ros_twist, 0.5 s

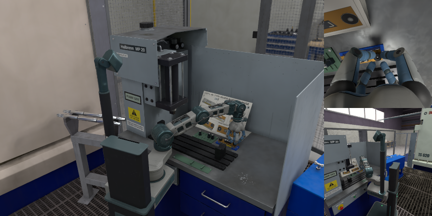R 633 -344 51, 0 0 -100, -94 -33 0, 26, tips 0 -22 157, 22 0 157, 0 23 157, -23 0 158. Base. Camera -967 -645 1034, 80 44 -42, 46 -89 -4

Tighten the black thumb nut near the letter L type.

twist: {linear: {x: 0.001, y: 0.000, z: 0.001}, angular: {x: 0.01, y: 0.00, z: 2.12}}
gripper: {position: 0.027}
thumb: {thumb_x: 0.000, thumb_y: -0.002, thumb_z: 0.002}
index: {index_x: 0.001, index_y: 0.000, index_z: 0.002}
middle: {middle_x: 0.000, middle_y: 0.002, middle_z: 0.000}
ring: {ring_x: 0.000, ring_y: 0.000, ring_z: 0.000}
cmd_vel: {linear: {x: 0.000, y: 0.000}, angular: {z: 0.000}}
